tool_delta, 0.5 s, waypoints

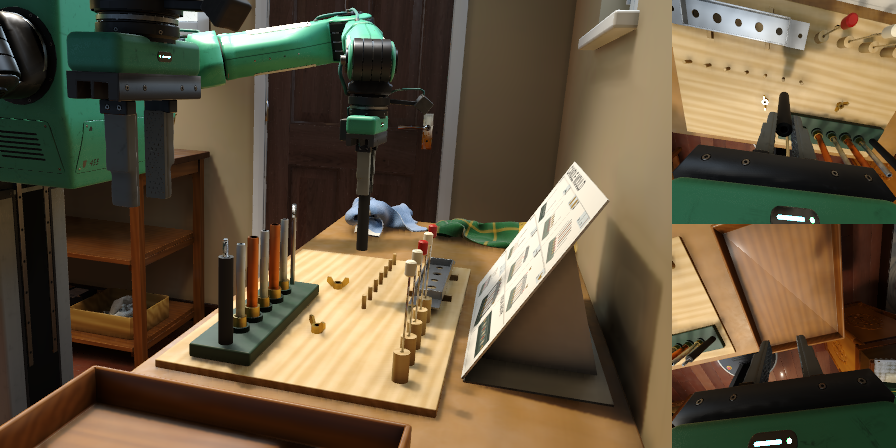R -158 93 510, 0 100 0, -33 0 -94, 34. L 57 171 1042, 1 100 0, -27 0 -96, 19. Base. Camera 387, 1 22 97, 100 -4 0

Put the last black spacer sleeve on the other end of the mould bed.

R500500500 L407524413500500500481 B500500500
